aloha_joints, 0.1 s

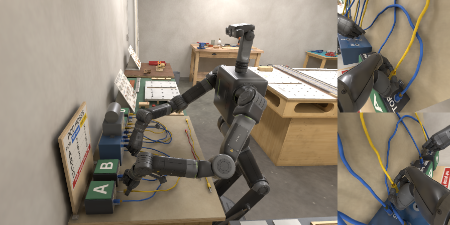R joints 52 -1 -54 60 40 -66 -63, 568 54 34, 49 -26 -84, -8 94 -34, 2, tips 19 35 106, 19 58 108, 7 45 62, -10 43 56, -22 42 51. L joints 37 38 -24 69 64 -71 -106, 572 362 33, 52 26 -81, 6 94 34, 3, tips 18 -34 105, 18 -59 107, 7 -46 62, -10 -43 56, -22 -42 51. Torso joints 385. Base. Camera 483 1093 784, -10 -90 -43, -99 9 5
[0.653, 0.655, -0.420, 1.202, 1.117, -1.245, -1.853, 0.03, 0.018, -0.034, 0.105, 0.018, -0.059, 0.107, 0.007, -0.046, 0.062, -0.010, -0.043, 0.056, -0.022, -0.042, 0.051, 0.902, -0.021, -0.939, 1.055, 0.690, -1.159, -1.096, 0.02, 0.019, 0.035, 0.106, 0.019, 0.058, 0.108, 0.007, 0.045, 0.062, -0.010, 0.043, 0.056, -0.022, 0.042, 0.051, 0.385, 0.000, 0.000, 0.000]

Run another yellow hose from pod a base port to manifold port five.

[0.683, 0.639, -0.427, 1.162, 1.114, -1.247, -1.869, 0.00, 0.018, -0.043, 0.101, 0.020, -0.048, 0.101, 0.007, -0.046, 0.062, -0.010, -0.043, 0.056, -0.022, -0.042, 0.051, 0.942, -0.025, -0.978, 0.999, 0.746, -1.128, -1.110, 0.00, 0.021, 0.060, 0.090, 0.023, 0.035, 0.091, 0.007, 0.045, 0.062, -0.010, 0.044, 0.055, -0.021, 0.041, 0.050, 0.384, 0.000, 0.000, 0.000]
